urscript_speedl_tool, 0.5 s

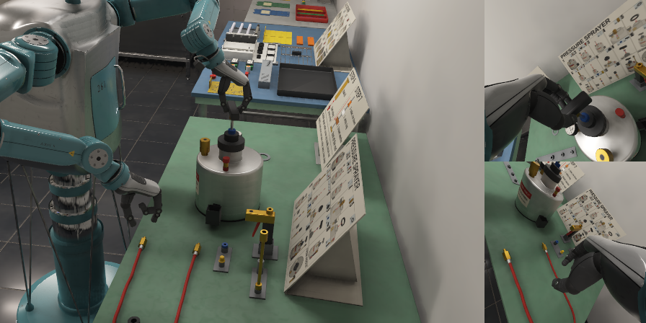R -186 690 956, 0 100 0, 91 0 41, 20, tips 15 22 124, 15 72 126, 6 43 74. L 10 545 1311, 0 100 0, -99 0 -14, 22, tips 15 -28 125, 23 -65 125, 7 -65 125. Base. Camera 868, 3 48 88, 100 -6 0

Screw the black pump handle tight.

speedl(in_tool([0.000, 0.000, 0.000, 0.00, 0.00, 0.00]), a=5) # right
rq_move(202) # right
set_thumb([0.000, 0.000, 0.000]) # right
set_index([0.000, 0.000, 0.000]) # right
set_middle([0.000, 0.000, 0.000]) # right
speedl(in_tool([-0.001, 0.000, 0.012, 0.00, -0.01, 1.09]), a=5) # left
rq_move(246) # left
set_thumb([0.006, -0.053, -0.022]) # left
set_index([-0.003, 0.025, -0.008]) # left
set_middle([-0.002, 0.023, -0.010]) # left
set_base([0.000, 0.000, 0.000])
